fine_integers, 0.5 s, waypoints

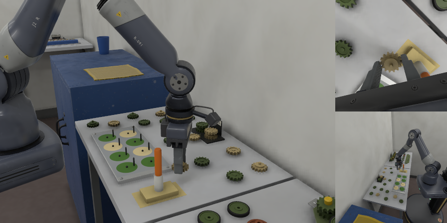R 371 -308 857, 0 0 -100, -77 -64 0, 42. Base. Camera -113 -849 1275, 59 72 -36, 77 -64 -1
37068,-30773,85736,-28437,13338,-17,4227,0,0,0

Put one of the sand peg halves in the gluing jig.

34454,-10583,87536,-30027,9197,95,3260,-4,-14,-5
